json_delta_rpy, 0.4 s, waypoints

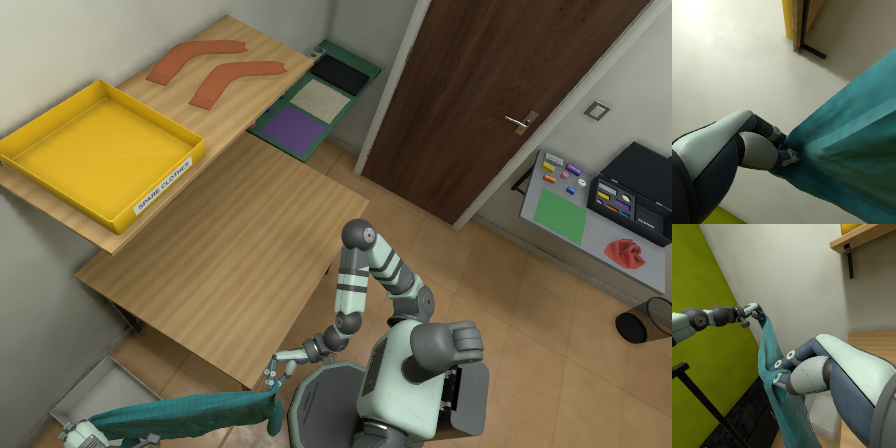R 373 146 373, 9 94 -34, 100 -7 5, 0, tips 12 34 105, 19 41 105, 4 42 106, -10 39 102. L 732 375 381, 64 -3 -77, -73 31 -61, 0, tips 12 -31 105, 18 -42 106, 3 -41 106, -11 -38 103. Base. Camera 366 316 1429, 1 -55 -83, -93 -32 20

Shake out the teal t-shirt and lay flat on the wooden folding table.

{"right": {"position": {"x": -1.0, "y": -0.8, "z": -39.4}, "rotation": {"roll": 0.1, "pitch": 0.0, "yaw": 0.0}, "thumb": {"thumb_x": 6.3, "thumb_y": 35.3, "thumb_z": -20.9}, "index": {"index_x": -3.9, "index_y": -21.6, "index_z": -12.3}, "middle": {"middle_x": 0.3, "middle_y": -11.0, "middle_z": -6.9}, "ring": {"ring_x": 0.0, "ring_y": -0.1, "ring_z": 0.0}}, "left": {"position": {"x": -0.5, "y": -0.2, "z": -40.0}, "rotation": {"roll": 0.0, "pitch": -0.1, "yaw": 0.0}, "thumb": {"thumb_x": 5.5, "thumb_y": -37.7, "thumb_z": -21.5}, "index": {"index_x": -3.0, "index_y": 23.5, "index_z": -12.8}, "middle": {"middle_x": 1.9, "middle_y": 12.4, "middle_z": -7.3}, "ring": {"ring_x": 0.1, "ring_y": -0.5, "ring_z": -0.1}}}
